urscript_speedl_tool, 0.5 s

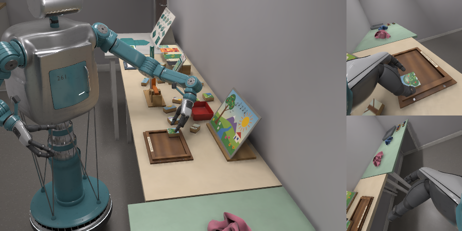R -435 686 1076, 86 37 37, 20 41 -89, 96, tips 15 -12 123, 21 106 124, 4 106 125. L 31 785 1376, -50 86 -12, -23 0 97, 36, tips 15 -12 124, 15 -82 125, 6 -43 73. Base. Camera 842, 1 47 88, 100 -3 0

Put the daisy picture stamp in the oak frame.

speedl(in_tool([0.000, 0.000, 0.000, 0.00, 0.00, 0.00]), a=5) # right
rq_move(0) # right
set_thumb([0.000, 0.000, 0.000]) # right
set_index([0.000, 0.000, 0.000]) # right
set_middle([0.000, 0.000, 0.000]) # right
speedl(in_tool([-0.101, 0.096, -0.136, 0.46, 0.00, -0.75]), a=5) # left
rq_move(111) # left
set_thumb([-0.001, 0.023, 0.000]) # left
set_index([0.000, -0.023, 0.000]) # left
set_middle([0.000, 0.000, 0.002]) # left
set_base([0.000, 0.000, 0.000])
